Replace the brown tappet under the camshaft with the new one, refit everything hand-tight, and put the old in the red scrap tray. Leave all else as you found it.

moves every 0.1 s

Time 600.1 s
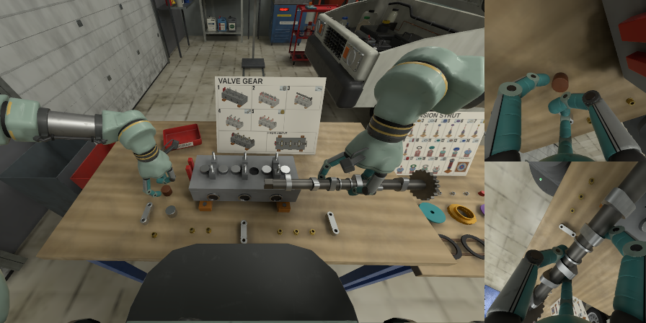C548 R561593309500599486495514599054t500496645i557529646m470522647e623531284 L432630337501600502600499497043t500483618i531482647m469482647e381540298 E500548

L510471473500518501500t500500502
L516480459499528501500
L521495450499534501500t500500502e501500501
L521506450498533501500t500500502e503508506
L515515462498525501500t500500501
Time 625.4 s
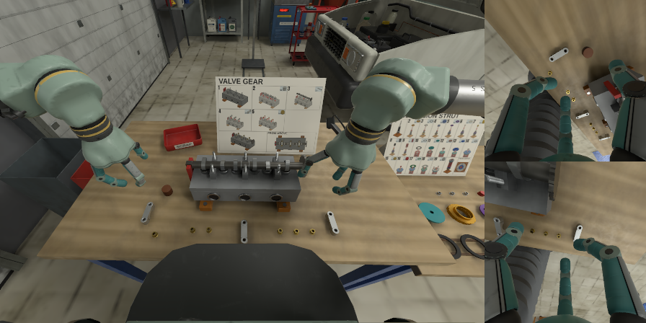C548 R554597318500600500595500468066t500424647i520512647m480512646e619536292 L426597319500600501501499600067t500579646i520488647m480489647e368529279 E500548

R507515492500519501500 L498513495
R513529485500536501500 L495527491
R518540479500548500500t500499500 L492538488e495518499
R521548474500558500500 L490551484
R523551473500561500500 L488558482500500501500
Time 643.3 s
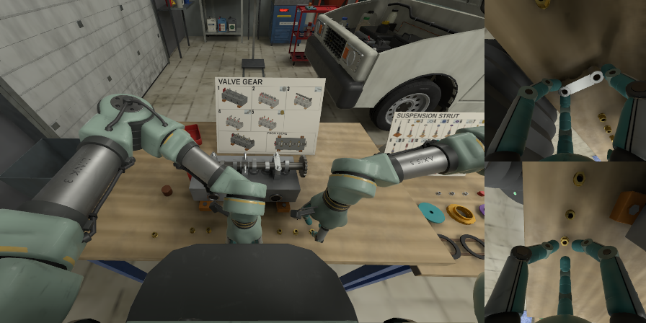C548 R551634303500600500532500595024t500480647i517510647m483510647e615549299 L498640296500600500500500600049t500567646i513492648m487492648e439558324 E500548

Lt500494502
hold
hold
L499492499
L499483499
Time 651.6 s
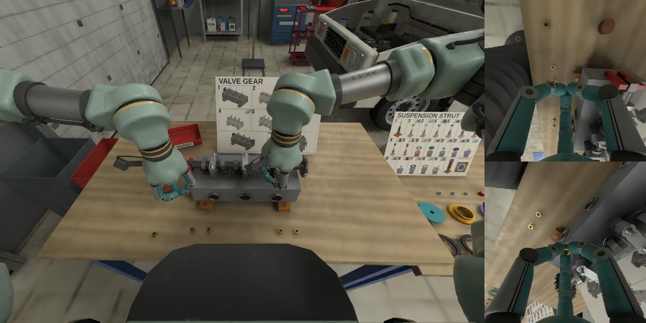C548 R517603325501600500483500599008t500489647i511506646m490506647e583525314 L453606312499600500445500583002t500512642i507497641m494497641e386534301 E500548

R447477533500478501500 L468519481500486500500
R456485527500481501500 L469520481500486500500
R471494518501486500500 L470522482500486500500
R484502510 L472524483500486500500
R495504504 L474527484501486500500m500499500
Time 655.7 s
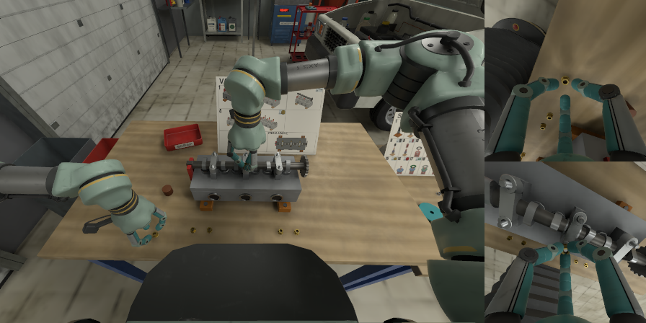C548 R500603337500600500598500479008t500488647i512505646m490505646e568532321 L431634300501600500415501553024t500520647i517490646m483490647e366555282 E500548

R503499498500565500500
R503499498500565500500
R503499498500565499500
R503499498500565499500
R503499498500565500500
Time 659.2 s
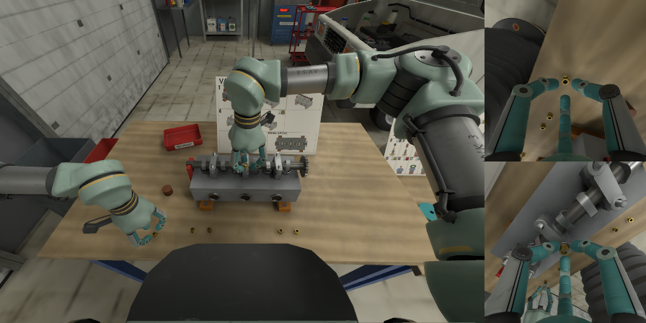C548 R500603337500600500537500407021t500482647i516509646m484509646e568537322 L431634300501600500415501553024t500520647i517490646m483490647e366555282 E500548

R502499499500431500500
R501498498500430500500
R501498498500430500500
R501499498500431500500
R501499499500431500500
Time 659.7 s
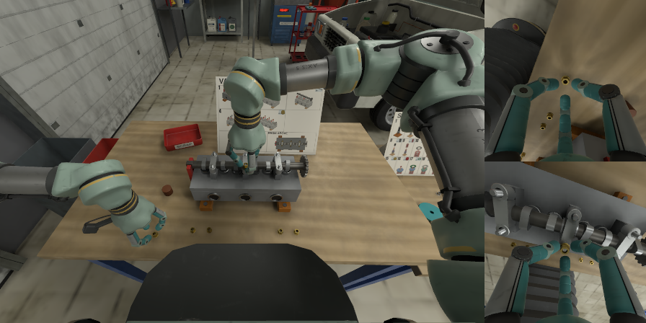C548 R500603336501600500599500485021t500482647i516509646m484509646e567532321 L431634300501600500415501553024t500520647i517490646m483490647e366555282 E500548

R501499499500431500500
R501499499500431500500
R501498499500431500500
R501498499500431500500
R501499499500431500500
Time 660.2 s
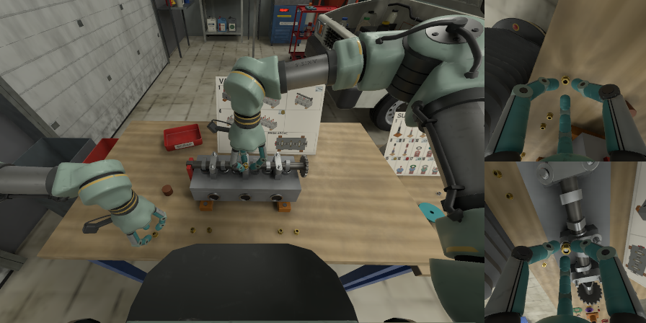C548 R500603337500600501563499578021t500482647i516509646m484509646e566528320 L431634300501600500415501553024t500520647i517490646m483490647e366555282 E500548

R501499499499431500500
R502499499499431500500
R501498499500434500500
R501499499500453500500
R501499498
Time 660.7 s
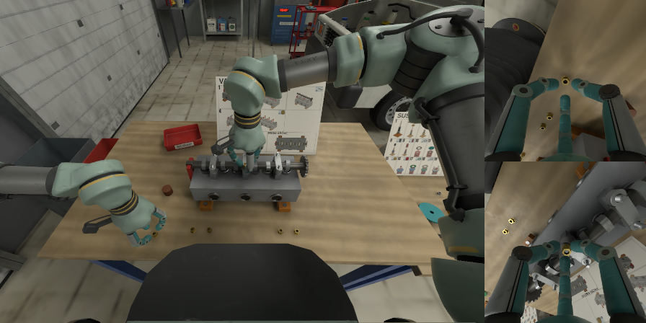C548 R500603337500600500478500597021t500482647i516509646m484509646e566526319 L431634300501600500415501553024t500520647i517490646m483490647e366555282 E500548

hold
hold
hold
R501498500500501501500t500505500i496498500m504498500
R500497501500504501500
R500497501500511501500t500505500i496498500m504498500
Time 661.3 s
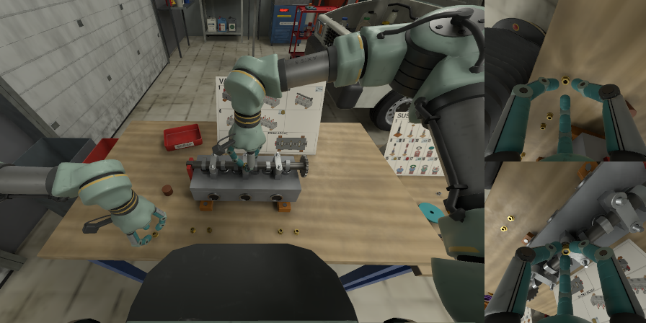C548 R500603337500600500478500597014t500486647i513508647m486507647e566526319 L431634300501600500415501553024t500520647i517490646m483490647e366555282 E500548

R501498500500520500500t500505500i496497500m505498500
R501499499500534500500t500501500i496497500m504498500
R501499499500545500500i500499500m505497500
R501499499500555500500t500504498i495498498m503497498
R501499499500561500500t500509496i491496495m507495495
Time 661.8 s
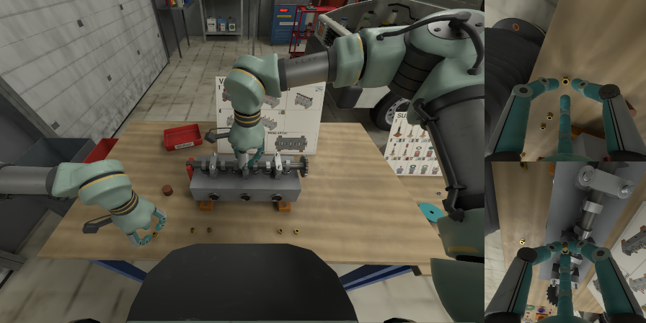C548 R500602337500600500536500593010t500487647i512506647m489506647e566527319 L431634300501600500415501553024t500520647i517490646m483490647e366555282 E500548

R501499498500564500500t500513494i486494492m511493492
R501499499500566500500t500512494e502511503
R501499499500566500500
R502499499500566500500m511493493
R502498499500565500500t500510495i488493493
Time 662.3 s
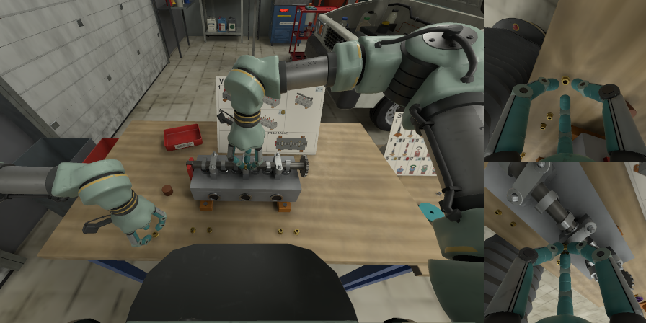C548 R500603337500600500598500522008t500488647i510506646m489506646e567530320 L431634300501600500415501553024t500520647i517490646m483490647e366555282 E500548

R502498499500565500500
R502499499500566500500
R502499499501566500500
R501498499500566500500
R501498499500565500500
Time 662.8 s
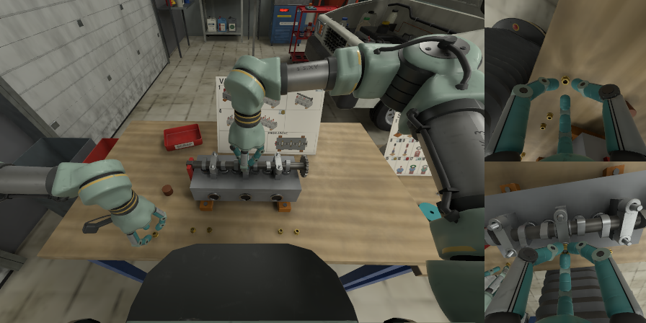C548 R500603337500600500572500431008t500488647i510506646m489506646e568533321 L431634300501600500415501553024t500520647i517490646m483490647e366555282 E500548

R501499499500565500500
R502499499500565500500
R502499498500566500500
R501499498500566500500
R501499498500566500500
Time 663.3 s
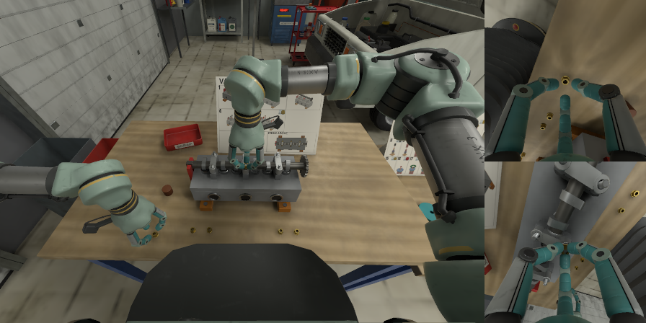C548 R500603337500600500482500402008t500488647i510506646m489506646e569538322 L431634300501600500415501553024t500520647i517490646m483490647e366555282 E500548

R501498499500565500500
R501499499500565500500e499517503
R501498499500565500500
R501499499500566500500
R501499499500566500500
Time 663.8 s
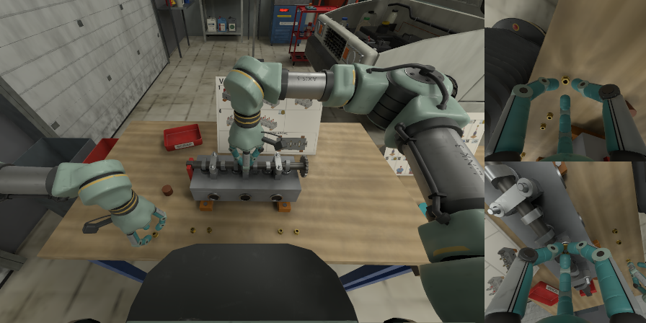C548 R500603337500600500408500460008t500488647i510506646m489506646e569544323 L431634300501600500415501553024t500520647i517490646m483490647e366555282 E500548

R501499499500566500500
R501498499500562500500
R501499499500543500500
R501499499500522500500
hold
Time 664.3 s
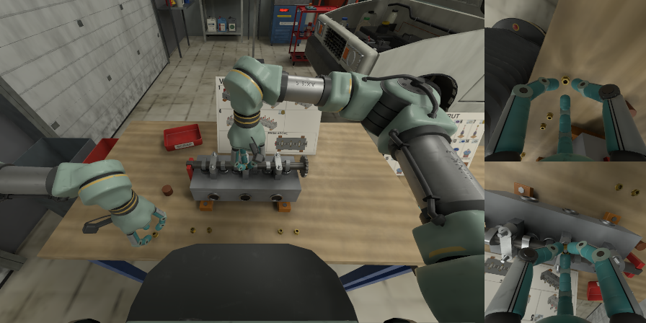C548 R499603337500600500403500526008t500488647i511506646m489506646e568549323 L431634300501600500415501553024t500520647i517490646m483490647e366555282 E500548

hold
hold
R501498499500497501500t500508496i491494495m509494495
R501498499500493501500t500503499i497498499m503498499
R501498499500485500500t500499500i501500500m499500500
R501499499500474500500t500498500i502501500m498501500
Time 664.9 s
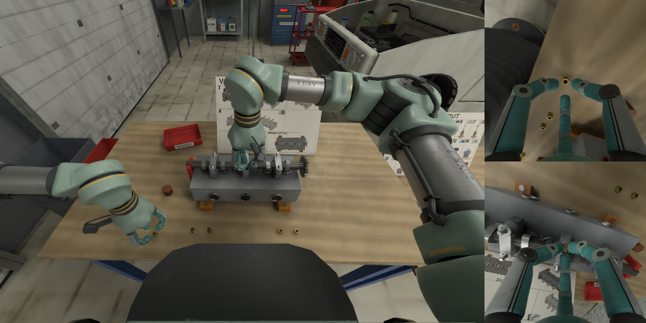C548 R499603337500600500402500519010t500487647i511507647m488506647e568549323 L431634300501600500415501553024t500520647i517490646m483490647e366555282 E500548

R501499499500458500500t500497499i503501499m497502499
R501499499500444500500t500496500i504502500m497503500
R502498499501435500500t500495500
R502499498500432500500t500497500
R501499498500431500500m499501500
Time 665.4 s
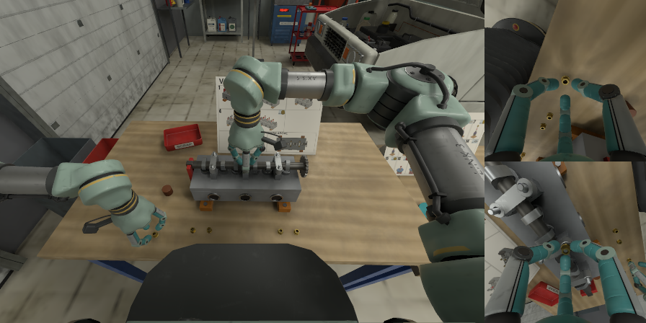C548 R500603337500600500418500443020t500482647i515509647m485509646e569543323 L431634300501600500415501553024t500520647i517490646m483490647e366555282 E500548

R501499498500431500500
R501498499500431501500m499500500
R501499499500431500500
R501498499500431500500
R501499499500431500500
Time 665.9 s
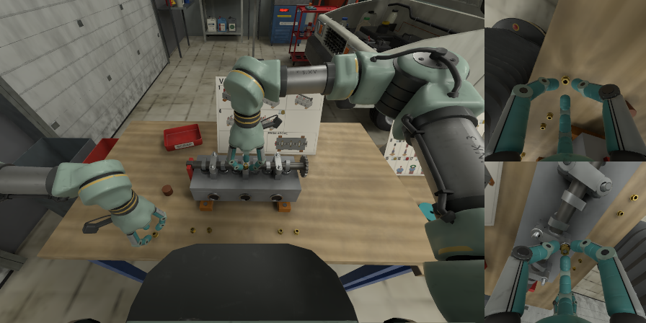C548 R499603337500600500507500400020t500482647i516509647m484509646e568537322 L431634300501600500415501553024t500520647i517490646m483490647e366555282 E500548

R501498499500431500500
R501499499500431500500
R501499498500431500500
R501499498500430501500
R501499498500430501500
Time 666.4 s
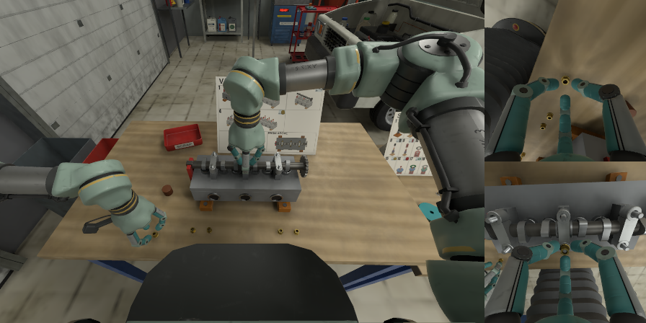C548 R500603337500600500590500456020t500482647i516509647m484509646e567532321 L431634300501600500415501553024t500520647i517490646m483490647e366555282 E500548

R501498499500431500500
R501499499500431500500
R501498499500431500500
R501499499500431500500
R502499499500431500500
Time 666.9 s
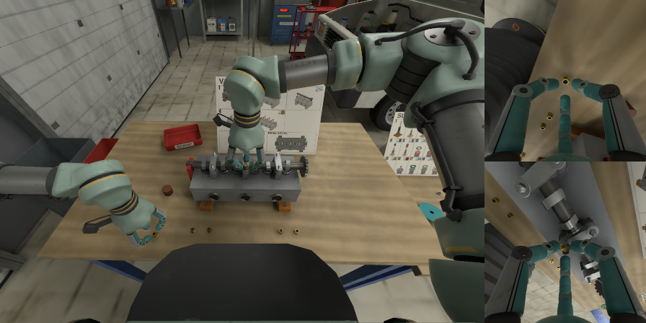C548 R500603337500600500584500555020t500482647i516509647m484509646e566528320 L431634300501600500415501553024t500520647i517490646m483490647e366555282 E500548

R501499499500431500500
R501498499500431500500
R501498499500431500500
R501499499500434500500
R501499498500453500500
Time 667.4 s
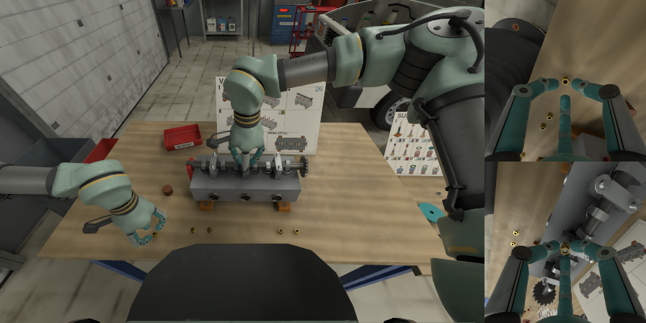C548 R500603337500600500496500600020t500482647i516509647m484509646e565526319 L431634300501600500415501553024t500520647i517490646m483490647e366555282 E500548

R501499499
hold
hold
hold
R501499498500495500500t500504500i496498500m503498500
